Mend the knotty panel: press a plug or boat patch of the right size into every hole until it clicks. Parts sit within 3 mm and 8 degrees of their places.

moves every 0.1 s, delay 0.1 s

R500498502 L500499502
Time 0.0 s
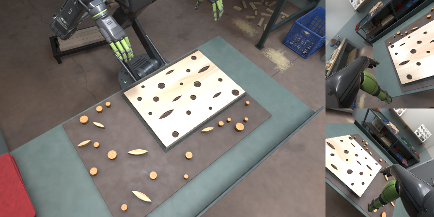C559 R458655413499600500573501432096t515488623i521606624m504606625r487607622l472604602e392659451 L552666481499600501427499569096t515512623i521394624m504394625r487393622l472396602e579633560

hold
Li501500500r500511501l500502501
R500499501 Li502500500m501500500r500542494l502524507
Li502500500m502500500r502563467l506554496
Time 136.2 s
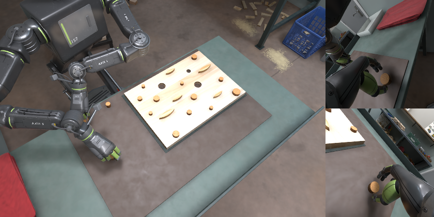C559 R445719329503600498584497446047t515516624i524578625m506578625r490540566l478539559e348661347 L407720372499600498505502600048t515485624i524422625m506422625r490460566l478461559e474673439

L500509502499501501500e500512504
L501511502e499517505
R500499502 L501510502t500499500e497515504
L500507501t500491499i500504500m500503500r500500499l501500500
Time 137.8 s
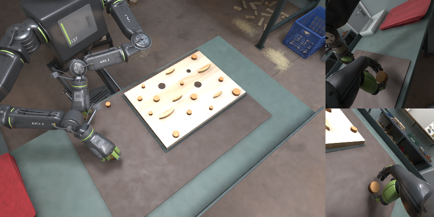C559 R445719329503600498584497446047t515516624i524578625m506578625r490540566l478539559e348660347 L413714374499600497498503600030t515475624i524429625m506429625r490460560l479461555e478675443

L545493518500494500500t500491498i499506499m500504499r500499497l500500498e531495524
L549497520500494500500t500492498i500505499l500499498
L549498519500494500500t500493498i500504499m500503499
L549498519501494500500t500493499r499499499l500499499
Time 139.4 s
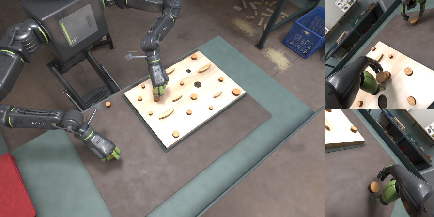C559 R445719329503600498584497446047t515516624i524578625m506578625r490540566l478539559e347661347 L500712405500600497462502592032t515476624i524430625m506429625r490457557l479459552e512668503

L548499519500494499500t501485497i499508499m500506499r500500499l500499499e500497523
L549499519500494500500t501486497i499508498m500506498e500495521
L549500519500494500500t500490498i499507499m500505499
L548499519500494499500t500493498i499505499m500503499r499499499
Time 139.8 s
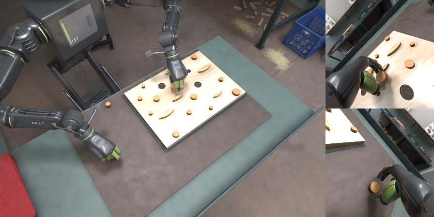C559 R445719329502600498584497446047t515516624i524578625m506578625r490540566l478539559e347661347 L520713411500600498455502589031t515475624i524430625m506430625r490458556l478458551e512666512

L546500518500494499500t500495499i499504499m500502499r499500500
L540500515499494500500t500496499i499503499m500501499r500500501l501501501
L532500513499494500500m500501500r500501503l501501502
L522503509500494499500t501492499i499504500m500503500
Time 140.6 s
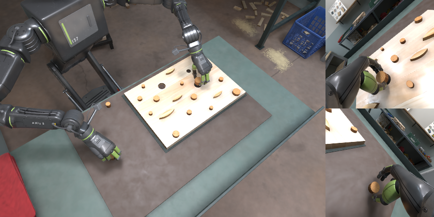C559 R445719329502600498584497446047t515516624i524578625m506578625r490540566l478539559e347661347 L545717420501600497440503580031t515476624i523430625m506429625r490457557l478459552e512668516

Lt501495499i500503499m500502499l500500501
Lt500496499m500501499r500501502
Lt500497500m500501500r500501503l501501502
Lt500493499i499504500m500502500l501501502
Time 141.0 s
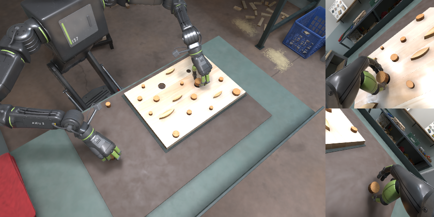C559 R445719329502600498584497446047t515516624i524578625m506578625r490540566l478539559e347661347 L545718420501600497440503580032t515477624i524430625m506429625r490458558l478459552e512668516

Lt501488497i499506499m500505499r499500500l501500500
Lr500499498l500499499
Lt501492498i499505499m500503499l500499498
Lt501494499i499504499
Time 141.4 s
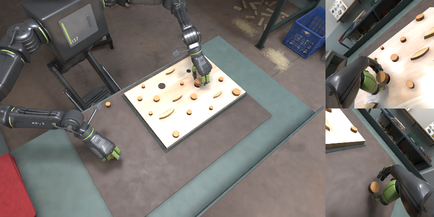C559 R445719329502600498584497446047t515516624i524578625m506578625r490540566l478539559e347661347 L545718420501600497440503580031t515476624i524430625m506429625r490457558l478459552e512668516

hold
L499499501t501493499i499505499
Lt500491498r500500499
hold
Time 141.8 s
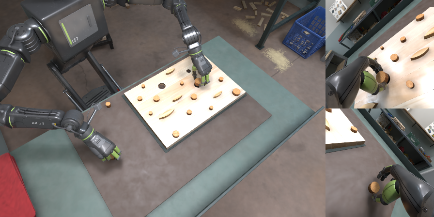C559 R445719329502600498584497446047t515516624i524578625m506578625r490540566l478539559e347661347 L545718420501600497440503580032t516477624i523430625m506430625r490457557l478458552e512668516

Lm500503499l500500499
Lt501491498i500506499
Lm500504499r500499499
L499500501
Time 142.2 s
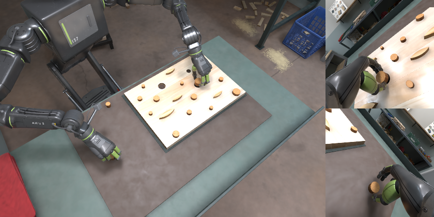C559 R445719329502600498584497446047t515516624i524578625m506578625r490540566l478539559e347661347 L545718420501600497440503580032t515476624i524430625m506429625r490457556l478458551e512668516

L498502501
L499504501
L501504500
L501504500
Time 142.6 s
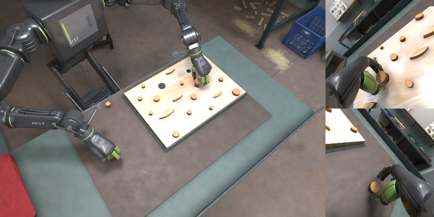C559 R445719329502600498584497446047t515516624i524578625m506578625r490540566l478539559e347661347 L545720420501600497440503580031t515476624i524430625m506429625r490457556l478458551e512669516

L500504500
L499503501t500496500i499502500m500502500
L499502501t499500500i500501500m500499500
Lt500502500i500498500m500498500
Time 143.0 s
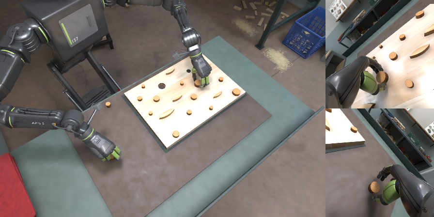C559 R445719329502600498584497446047t515516624i524578625m506578625r490540566l478539559e347661347 L545721420501600497440503580032t515477624i524429626m506429625r490457556l478458551e512669516

L499498501t500504500i500496500m500496500
L500492500t500506500i500494500m500494500r500501502l500501501e501494500
L501482499498500498500m500496500r500502505l501503503
L505481494496500497500r500501504l501502505
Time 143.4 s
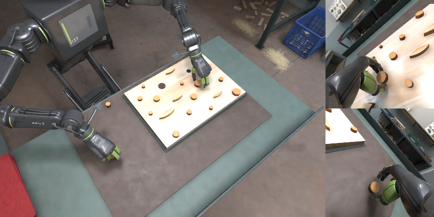C559 R445719329502600498584497446047t515516624i524578625m506578625r490540566l478539559e347661347 L545719420502600497440504580043t515482624i524424626m506424625r490457557l478459551e512667516

L511491487496500498500r500503504
L512501486497500498500r500502504l500500502
L506509492l500500502
L501512499r500500502
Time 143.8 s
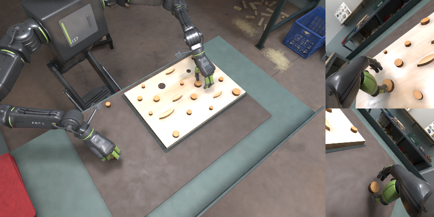C559 R445719329502600498584497446047t515516624i524578625m506578625r490540566l478539559e347661347 L550717415505600492440509579046t515484624i524423626m506423625r490460563l479461556e512668512

L498515501r500500502l500500502
L499517501
L501517503t501498501l501500502
L501510503r500499501
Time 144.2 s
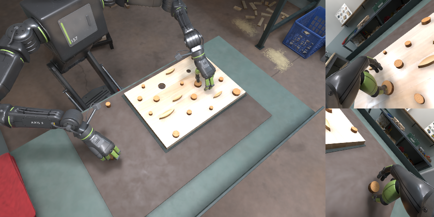C559 R445719329503600498584497446047t515516624i524578625m506578625r490540566l478539559e348661347 L549718414505599491440510580046t513484624i524423626m506423625r490460565l478461558e512669511

L500499503t502499501l500500501
L494493501
L484491498499502499500t502500500
L469492496500504500500t500494500i500506500m500505500
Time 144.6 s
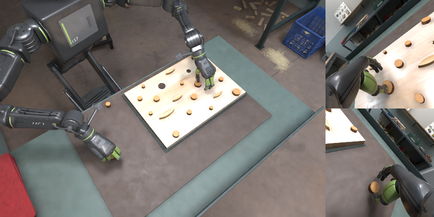C559 R446719329502600498584497446047t515516624i524578625m506578625r490540566l478539559e347661347 L548717414505600493440509580045t515483625i524423626m506423625r490460566l478461560e512668512

L456495493500505500500e500498501
L450497491500506500500i500505500m500505500e500500498
L449498490501506500500t500492498i499505499m500504499r500500499l500500499e500502494
L449499490501506501500t500499500i500501500m500501500r499500500l501500500e500504490
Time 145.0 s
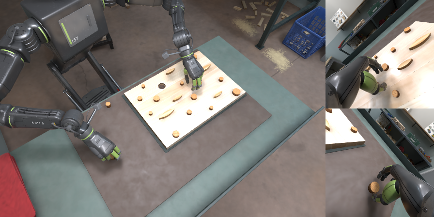C559 R445719329503600498584497446047t515516624i524578625m506578625r490540566l478539559e347660347 L529715411504600492447509584033t515477625i524429626m506429625r490460566l478461560e512668512

L449499490501506501500e501502489
L449499491501506501500
L450498491501505501500t500501500
L450498491500505501500
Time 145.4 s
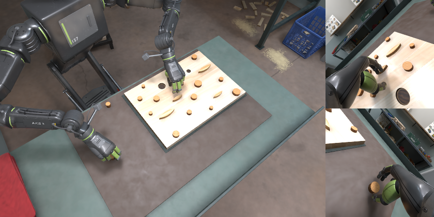C559 R445719329502600498584497446047t515516624i524578625m506578625r490540566l478539559e347661347 L504714406503600494455507589032t515476625i524430626m506429625r490460566l479461559e512670506

L449499490500506500500
L449500490501506500500
L449500491501506501500
L450499491501506501500e494503467
